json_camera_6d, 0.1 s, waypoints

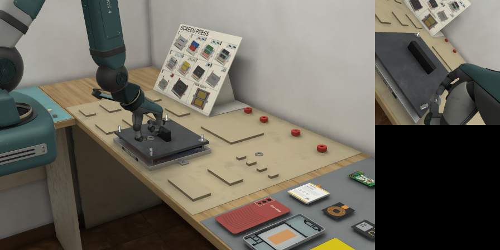R -100 40 1242, 5 93 37, 70 -30 65, 9, tips 18 29 107, 18 63 108, 6 44 65. Base. Camera 568, -3 -93 -36
{"arm": {"position": [-0.100, 0.040, 1.242], "rotation": [-0.717, -0.228, 0.659, 0.696, -0.298, 0.654], "gripper": 0.009, "thumb": [0.018, 0.029, 0.107], "index": [0.018, 0.063, 0.108], "middle": [0.006, 0.044, 0.065]}, "base": [0.000, 0.000, 0.000]}

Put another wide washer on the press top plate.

{"arm": {"position": [-0.099, 0.059, 1.249], "rotation": [-0.717, -0.228, 0.659, 0.696, -0.298, 0.654], "gripper": 0.000, "thumb": [0.018, 0.031, 0.105], "index": [0.019, 0.059, 0.106], "middle": [0.006, 0.044, 0.065]}, "base": [0.000, 0.000, 0.000]}
